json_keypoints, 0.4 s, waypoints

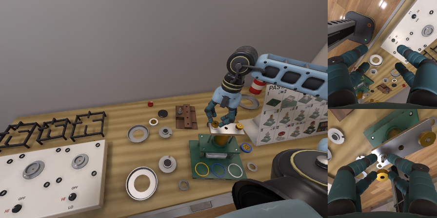R 330 -379 261, -5 9 -99, -87 -49 0, 16, tips 19 -16 131, 19 16 131, -19 17 131, -19 -17 131. L 303 240 424, 0 0 -100, 94 33 0, 49, tips 19 33 131, 19 -33 131, -19 -33 131, -19 33 131. Base. Head -29 46. Camera 123 -39 669, 61 -33 -72, -48 -88 0
{"right": {"points": [336.0, -389.2, 380.2, 345.8, -369.8, 260.9, 314.8, -387.3, 260.8], "thumb": [18.7, -15.9, 131.3], "index": [18.6, 16.0, 131.1], "middle": [-18.6, 17.0, 131.3], "ring": [-18.6, -17.1, 131.3]}, "left": {"points": [302.8, 239.7, 543.7, 335.5, 251.3, 423.7, 270.1, 228.4, 423.7], "thumb": [18.5, 32.6, 131.4], "index": [18.6, -32.9, 131.1], "middle": [-18.6, -32.8, 131.1], "ring": [-18.6, 32.8, 131.0]}, "base": [0.0, 0.0, 0.000], "head": [-0.499, 0.800]}

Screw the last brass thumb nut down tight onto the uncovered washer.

{"right": {"points": [343.0, -403.7, 374.8, 353.0, -384.5, 255.4, 321.6, -402.2, 255.4], "thumb": [18.7, -16.0, 131.5], "index": [18.6, 16.3, 131.2], "middle": [-18.6, -16.0, 113.3], "ring": [-18.6, 17.9, 111.3]}, "left": {"points": [302.9, 239.9, 543.6, 335.7, 251.4, 423.6, 269.8, 228.3, 423.7], "thumb": [18.5, 32.7, 131.4], "index": [18.6, -32.6, 131.1], "middle": [-18.6, -33.0, 131.1], "ring": [-18.6, 32.7, 131.3]}, "base": [0.1, 0.2, 0.000], "head": [-0.497, 0.800]}
